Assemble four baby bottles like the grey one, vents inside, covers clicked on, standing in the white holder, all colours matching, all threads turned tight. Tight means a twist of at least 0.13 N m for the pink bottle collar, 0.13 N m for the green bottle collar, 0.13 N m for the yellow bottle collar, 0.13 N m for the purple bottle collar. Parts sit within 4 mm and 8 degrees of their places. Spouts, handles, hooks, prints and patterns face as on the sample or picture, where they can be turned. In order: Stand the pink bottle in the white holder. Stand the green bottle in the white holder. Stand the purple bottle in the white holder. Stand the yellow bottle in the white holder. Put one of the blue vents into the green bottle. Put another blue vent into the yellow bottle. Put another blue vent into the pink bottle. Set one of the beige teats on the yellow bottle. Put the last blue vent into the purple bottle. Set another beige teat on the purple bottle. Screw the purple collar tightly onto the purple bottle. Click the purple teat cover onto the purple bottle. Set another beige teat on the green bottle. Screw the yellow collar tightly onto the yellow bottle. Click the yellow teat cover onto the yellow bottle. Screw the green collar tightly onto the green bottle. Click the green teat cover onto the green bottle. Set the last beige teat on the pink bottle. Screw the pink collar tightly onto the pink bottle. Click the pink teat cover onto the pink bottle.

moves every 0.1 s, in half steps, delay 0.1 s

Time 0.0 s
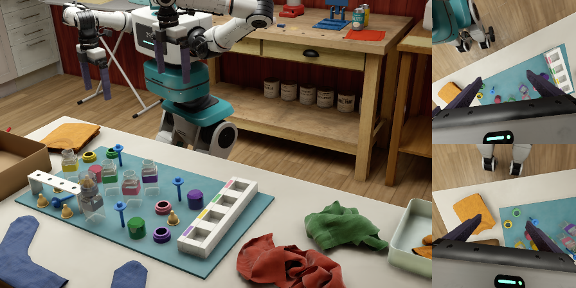C529 R385673669500600500566500425128e355617737 L457650642500600500566500425128e530601649

hold
B500500502
B500500506
B500500511
B500500517
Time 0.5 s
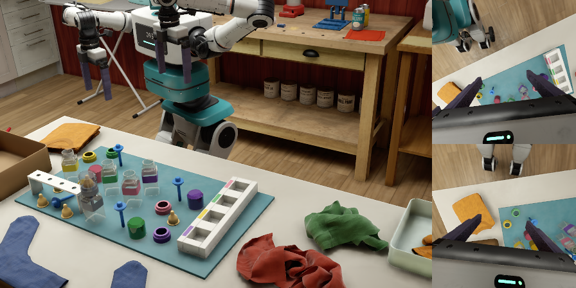C529 R386673668500600500567500426128e356617736 L459650642500600500567500426128e531601649

B500500523
L502500500 B500500528
B500500533
R502500500 B500500539
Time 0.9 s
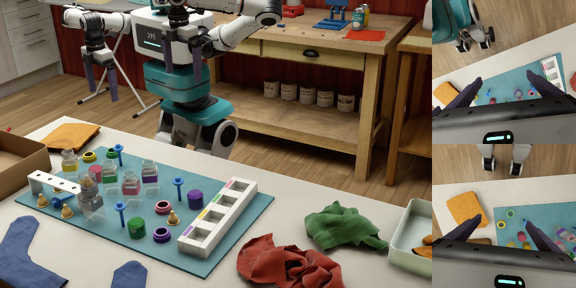C529 R392673663500600500572500431128e357617730 L467650643500600500572500431128e538601654

B500500544
R502500498 B500500549
B500500553
B500500558
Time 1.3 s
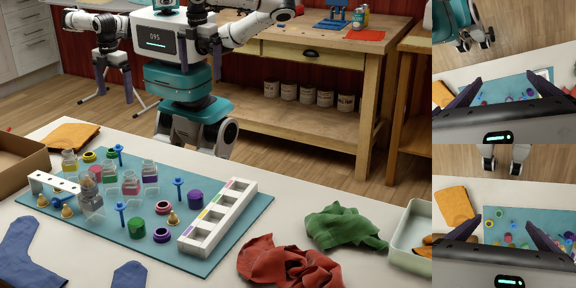C529 R406673654500600500581500442128e361617717 L482650645500600500581500441128e550601666

B500500562
L502500500 B500500565
B500500569
B500500572
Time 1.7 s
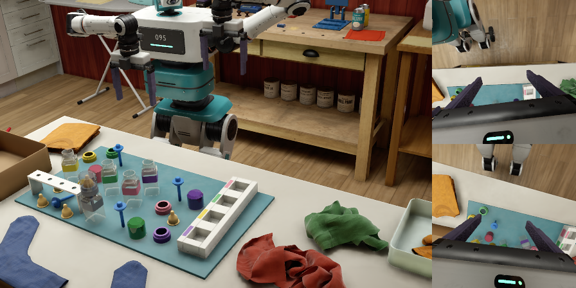C529 R425673646500600500591500458128e369617699 L503650652500600500591500458128e564601685

B500500575
B500500577
B500500580
B500500582
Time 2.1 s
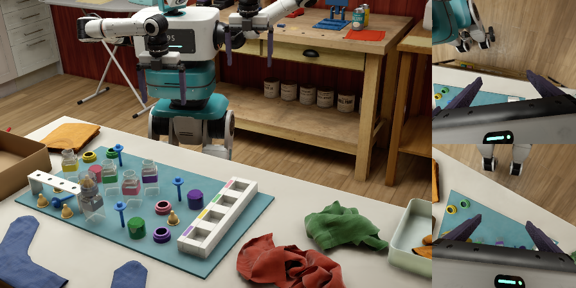C529 R451673642500600500598500480128e384617681 L524650665500600500598500480128e577601711

B500500583
B500500583
B500500584
B500500585
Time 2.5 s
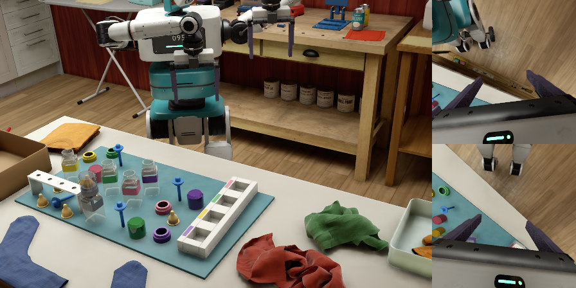C529 R479673644500600500600500506128e404617665 L544650685500600500600500506128e583601743

R501500502 B500500585
B500500584
B500500583
B500500582
